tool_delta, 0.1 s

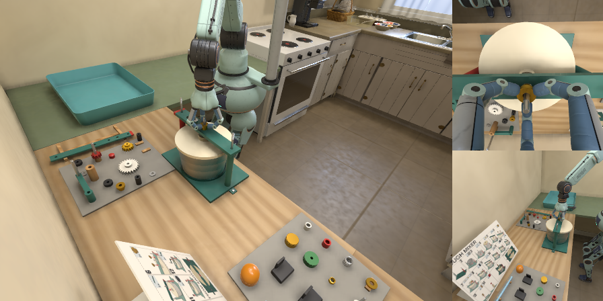R -43 466 671, 0 100 0, 21 0 -98, 23, tips 0 -22 132, 17 8 132, -17 8 132. Base. Camera 661, 5 64 76, 100 -7 0

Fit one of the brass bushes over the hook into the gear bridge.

R501499501500500500485t500512494i487491491m512491491 B500500500
